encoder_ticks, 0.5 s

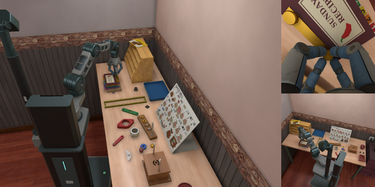R joints 6 23 47 67 1 66 -46, 655 -259 100, 0 0 -100, 96 28 0, 18, tips 0 -18 157, 18 0 157, 0 19 156, -19 0 157. Torso joints 581. Base. Camera -1056 -432 1184, 79 -2 -61, -2 -100 1
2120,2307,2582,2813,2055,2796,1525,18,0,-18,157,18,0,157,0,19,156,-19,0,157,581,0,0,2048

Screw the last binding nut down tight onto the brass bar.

2062,2381,2608,2770,2057,2814,1902,1,0,-15,155,12,0,154,0,15,154,-14,0,154,582,0,0,2048
